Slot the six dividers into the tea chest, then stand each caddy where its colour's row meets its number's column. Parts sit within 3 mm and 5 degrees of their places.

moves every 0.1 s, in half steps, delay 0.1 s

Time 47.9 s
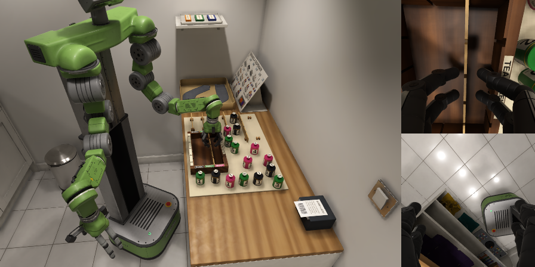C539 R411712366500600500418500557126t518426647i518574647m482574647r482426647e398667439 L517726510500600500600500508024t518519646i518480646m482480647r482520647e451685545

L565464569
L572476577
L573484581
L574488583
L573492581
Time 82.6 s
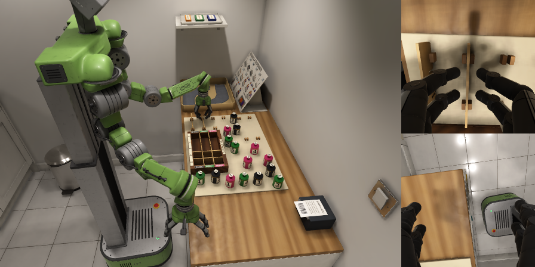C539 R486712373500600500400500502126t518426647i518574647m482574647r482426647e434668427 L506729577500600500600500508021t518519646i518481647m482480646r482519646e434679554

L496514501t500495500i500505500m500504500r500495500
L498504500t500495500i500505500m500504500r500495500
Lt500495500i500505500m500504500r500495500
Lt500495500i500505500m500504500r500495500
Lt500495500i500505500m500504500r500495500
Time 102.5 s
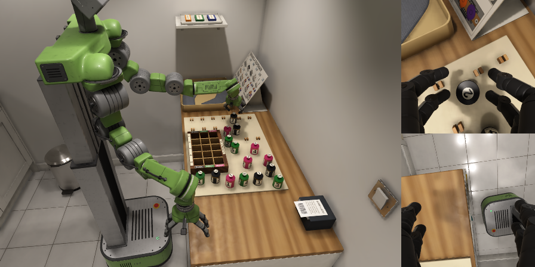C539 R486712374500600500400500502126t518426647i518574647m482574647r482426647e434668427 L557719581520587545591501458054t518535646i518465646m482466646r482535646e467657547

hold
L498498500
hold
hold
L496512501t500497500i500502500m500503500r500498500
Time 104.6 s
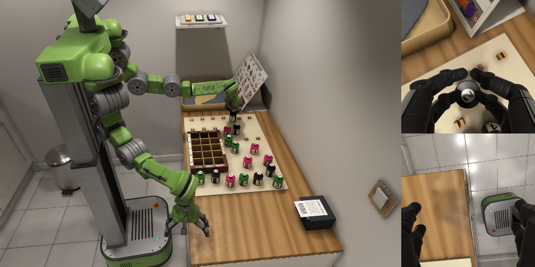C539 R486712374500600500400500502126t518426647i518574647m482574647r482426647e434668427 L554717577522587545590499456002t518510644i518491644m482484646r482516646e462660546

L424472427500504502500
L424482423500504502500t500504502i500494502m500502500r500498500
L424488423500504502500
L424492423500504502500t500504502i500495502r500497500
L422494424500504500500m500503500
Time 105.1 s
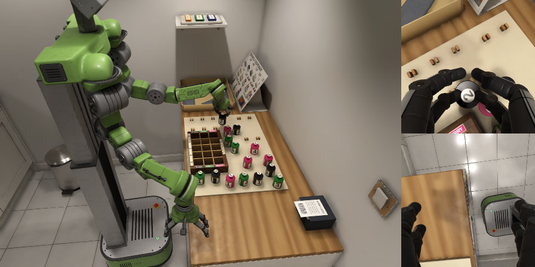C539 R486712373500600500400500502126t518426647i518574647m482574647r482426647e434668427 L535709558524586544588500452009t518513646i518488645m482483647r482517647e443666539

L422498424500506500500m500504500r500496500
L422498424500506502500m500505499r500496499
L422500424498504502500r500495499
L422502424498504502500m500505498
L422502424m500506498r500494498e456510492
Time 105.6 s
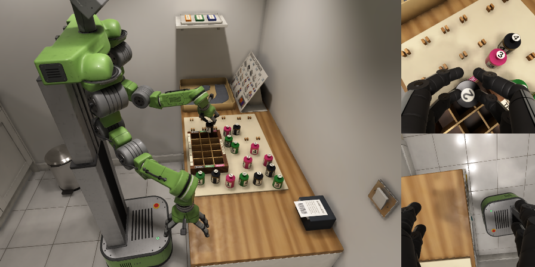C539 R486712373500600500400500502126t518426647i518574647m482574647r482426647e434668427 L514708537527586543585499448012t518514646i518486646m482484648r482516648e425669535

L426502427500502502500e464512495
L442506442
L458508461m500506497r500493497
L476506480m500507497
hold
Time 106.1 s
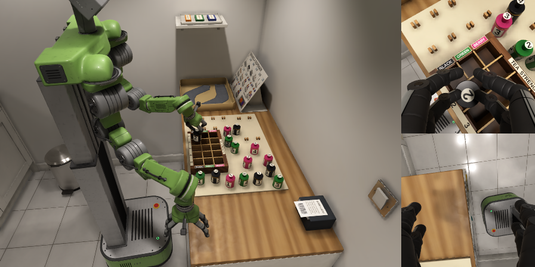C539 R486712373500600500400500502126t518426647i518574647m482574647r482426647e434668427 L498709520528586542584500446012t518514647i518486646m482484647r482516647e416671534

hold
Lm500508497r500493497
L498500502500502500500r500492497
L498502500
L498504500m500509497
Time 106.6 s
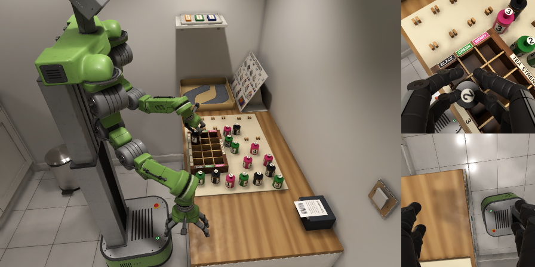C539 R486712373500600500400500502126t518426647i518574647m482574647r482426647e434668427 L497710519527587542584500446012t518514647i518486646m482484647r482516647e416671534

L500510500
L500518502r500491497
L498524502
L496530503m500510496
L496532501r500490497
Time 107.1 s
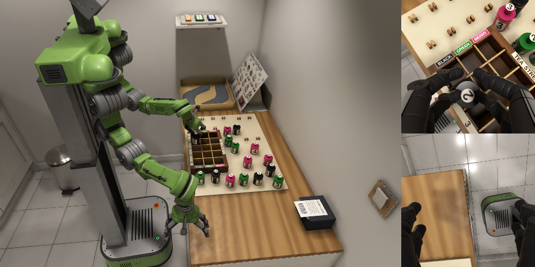C539 R486712373500600500400500502126t518426647i518574647m482574647r482426647e434668427 L497714519527586542584500446012t518514647i518486646m482484647r482516647e416672534

L498532500
L498526500m500510497
L498518502
L498510502m500511496r500489496
Lm500511496
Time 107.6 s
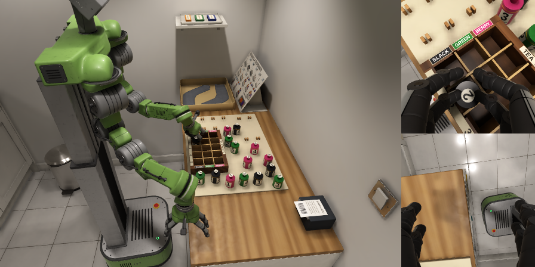C539 R486712373500600500400500502126t518426647i518574647m482574647r482426647e434668427 L497721519527586542584500446012t518514647i518486646m482484647r482516647e415676534

L496500501
Lm500512496r500489496
Lr500488496
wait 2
L496502503m500513496
hold
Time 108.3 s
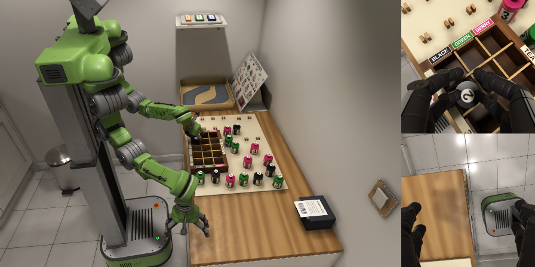C539 R486712373500600500400500502126t518426647i518574647m482574647r482426647e434668427 L497722519527586542584500445012t518514647i518486646m482484647r482515647e415676534

Lr500487495
hold
Lm500513495
R501498504t500503500i500497500m500497500r500503500 Lt500503500i500497500m500510495r500490495
R517498515498496500500t500508500i500492500m500492500r500508500 Lt500509500i500491500m500504496r500496496
R536500528496490501500t500512500i500488500m500488500r500512500 L496500501t500514500i500486500m500496497r500504497
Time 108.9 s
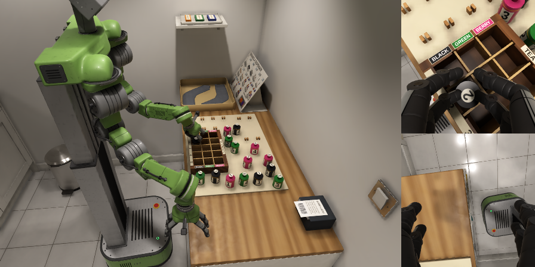C539 R487712374500600500400500502126t518428647i518572647m482572647r482428647e434668427 L497722519527586542584500445015t518516647i518485646m482485647r482516646e415676534

R560502543494486499500t500511500i500489500m500489500r500511500 L498498500t500517500i500483500m500488498r500512498
R576502556493482497500t500508500i500489500m500489500r500511500 Lt500513500i500486500m500484499r500516499
R583500561491478498500t500506500i500489500m500489500r500511500 L498496502m500484501r500515501
R586500563491474498500t500505500i500489500m500489500r500511500 L499492504m500489502r500510502
R584500563489470496500t500505500i500489500m500489500r500511500 L499480506
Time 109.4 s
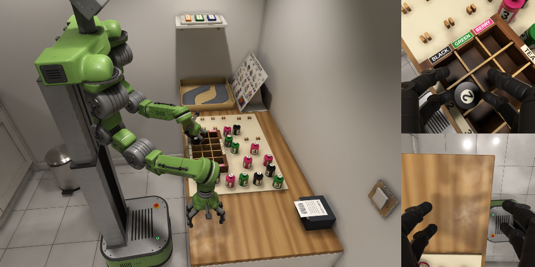C539 R506713386500600494401499486095t518443647i518554647m482554647r482446647e441669429 L497722519527586542584500445052t518535647i518466646m482469645r482531645e415676534

R583502561489468496500t500507500i500489500m500489500r500511500 L503470514498500500500
R579502558489468494500t500508500i500489500m500489500r500511500 L512472540496498501500r500501501
R576500556489466494500t500509500i500489500m500489500r500511500 L520480569496498503500
R572500555488466492500t500509500i500495500m500495500r500505500 L526488591495498503500
R567500550490466492500t500509500i500495500m500495500r500505500 L528490602495498503500
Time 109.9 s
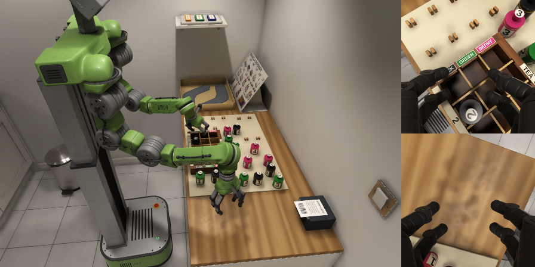C539 R528714401506599484410499457069t518454647i518539647m482539647r482462647e451670434 L501716530526588540584500446054t518535647i518465646m482465646r482535647e415674536

R565502548490466492500t500508500 L523492608493496504500
R564502546490466490500t500504500 L517490609493496504500
R562500545490466490500t500501500 L511492610493496505500
R562500545490464490500t500507499i500489498m500489498r500511498 L505492609491496506500
R564502546492464489500t500503500i500499500m500499500r500500499 L497494609489496506500
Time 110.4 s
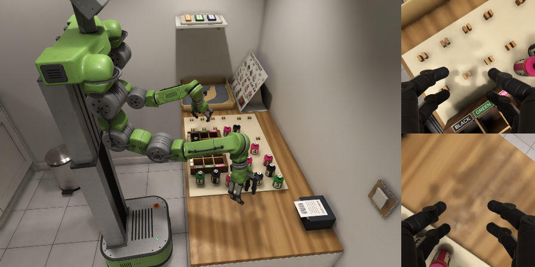C539 R547715414519596479427499431057t518462647i518535647m482535647r482465647e459670438 L506715558520592534586500449054t518535647i518465646m482465646r482535647e418674541

R567502548493466487500i500501500m500501500r500499500 L489494610489496506500
R571502549493466487500t500499500 L480494608489494506500
R573502551493466487500 L470492606489494506500
R578502554493466487500r500499500 L461492601487494507500
R582502555495468487500 L452494597487494507500
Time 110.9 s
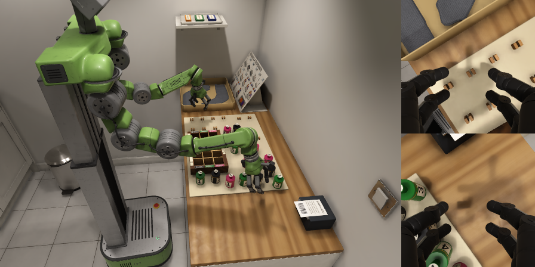C539 R567716427534592481453499412053t518465647i518534647m482534647r482466647e467669442 L502713587513596523588500453054t518535647i518465646m482465646r482535647e422671549

R585502557496470489500 L443494593487496507500
R584502555498474488500 L434496588487496507500
R582504555498476490500 L426496582489494506500
R575504550498480490500 L421494575491494506500
R559506539500484492500 L414494568491496506500
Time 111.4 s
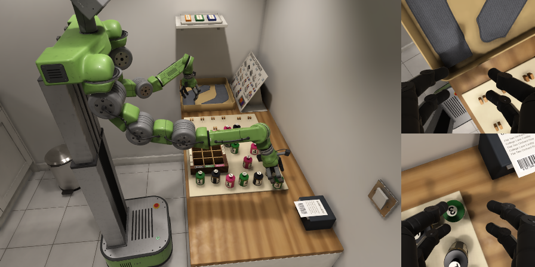C539 R588717441545588487474499404053t518465647i518534647m482534647r482465647e482660447 L487712609507599513590499457054t518535647i518465646m482465646r482535647e421668557

R537510523501490494500 L410494563491496506500
R516506509e517482503 L407496557491496506500e487504525
Re508490500 L404496552491496506500e486506523
L403496546493498505500e483504520
L404496541495498505500e481496516
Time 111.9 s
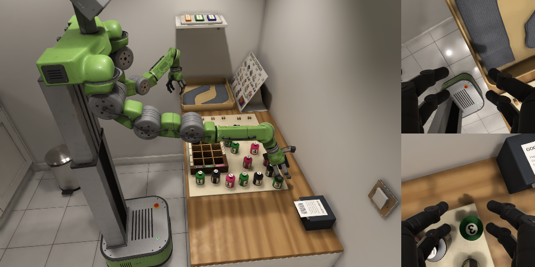C539 R598719448549587490481500402053t518465647i518534647m482534647r482465647e490653450 L461711627502600503592499460054t518535647i518465646m482465646r482535647e416667563

L422498530496498503500e484496511
L445496519496498503500
L471498508
L490498502
hold
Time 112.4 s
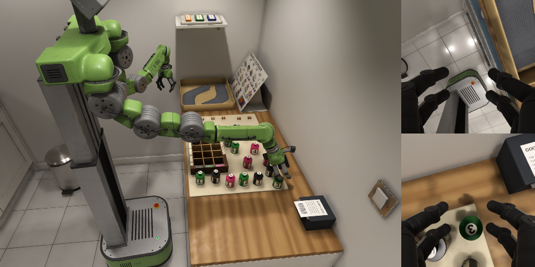C539 R598719448549586490481500402053t518465647i518534647m482534647r482465647e490653449 L446711633500600499592499461054t518535647i518465646m482465646r482535647e412665566

hold
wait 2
R496496499
R493496497 L499498496
hold
hold
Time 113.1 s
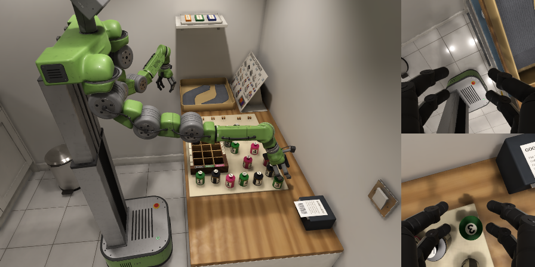C539 R597719448549586490481500402053t518465647i518534647m482534647r482465647e490653449 L446711633500600500592500461054t518535647i518465646m482465646r482535647e413665565

hold
hold
R493512497t500505500i500495500m500495500r500505500
R493526493t500510500i500490500m500490500r500510500
R493526493t500512500i500488500m500488500r500512500 L498498498
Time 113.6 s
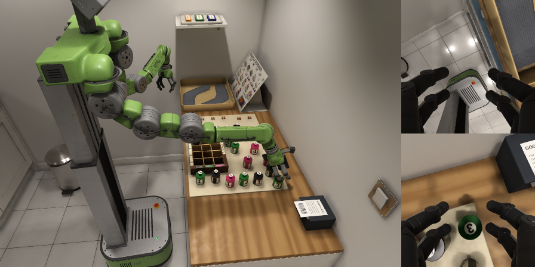C539 R597720448549586490481500402052t518466647i518534647m482534647r482466647e490654449 L446711633500600500592500461054t518535647i518465646m482465646r482535647e413665565

R497514496t500512500i500488500m500488500r500512500
Rt500512500i500488500m500488500r500512500
Rt500503499i500496499m500496499r500504499
Rt500506498i500490497m500490497r500509497
R496500499t500503500i500497500m500496500r500504500
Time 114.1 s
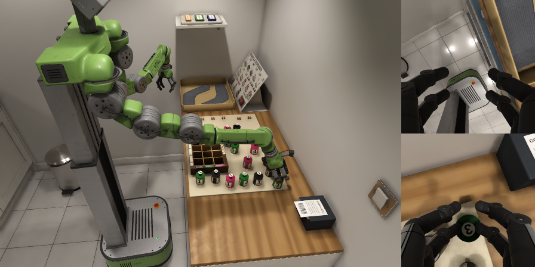C539 R597724447549587490481500402019t518483646i518518646m482518646r482482646e490655449 L446711633500600500592500461054t518535647i518465646m482465646r482535647e413665565

Rt500503500i500496499m500496499r500504499
R496498499t500504499i500495499m500492498r500508498
Ri500495498
R498492498
R498472498
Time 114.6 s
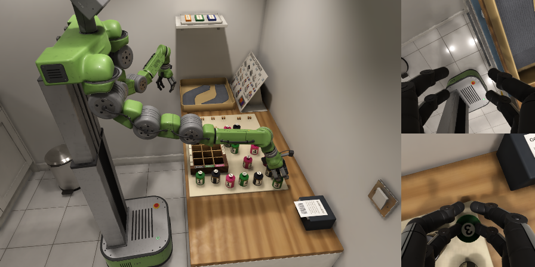C539 R597724447549587490481500402006t518488645i518510644m482516646r482484646e490655449 L446711633500600500592500461054t518535647i518465646m482465646r482535647e413665565

R494448501
R482428510500504500500
R465422519500508500500
R442434536500512500500
R420454548500514502500
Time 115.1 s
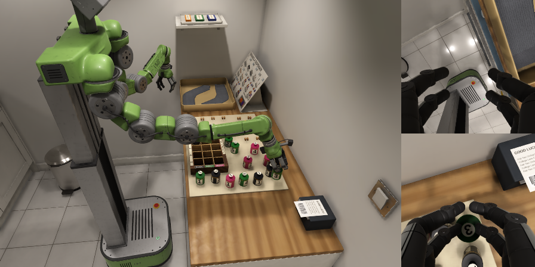C539 R592708450549586489478500403004t518489645i518509644m482516646r482484646e485656450 L446711633500600500592500461054t518535647i518465646m482465646r482535647e412665565

R409474557500516502500
R407486557500518500500
R408498559500522502500
R408502559500524502500
R408506559500526502500
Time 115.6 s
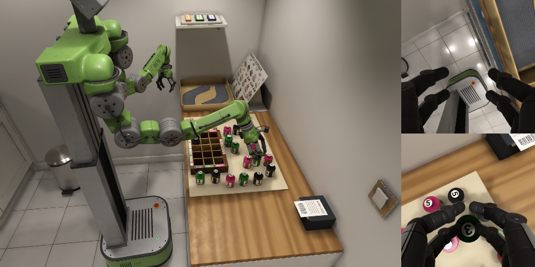C539 R571703464547586482464501407004t518489645i518509644m482516646r482484646e467665457 L446711633500600500592500461054t518535647i518465646m482465646r482535647e413665565

R406510559498526502500
R408510559498526502500
R407510557500526502500
R407510557500526502500
R407508557500524502500
